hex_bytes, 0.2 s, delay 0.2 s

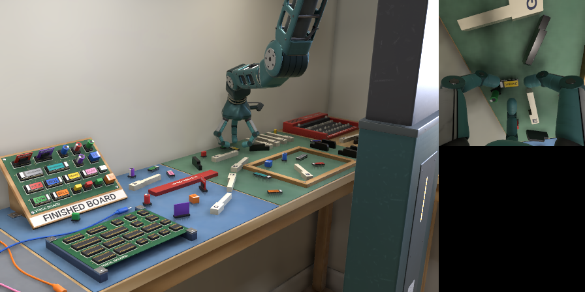R 61 453 1536, 0 100 0, 5 0 -100, 46, tips 0 -31 137, 27 15 136, -27 16 136. Base. Camera 469, 1 28 96, 100 -2 0

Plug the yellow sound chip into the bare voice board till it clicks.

80B80E80A8007FC93DB06800800800800800800800800800800800800
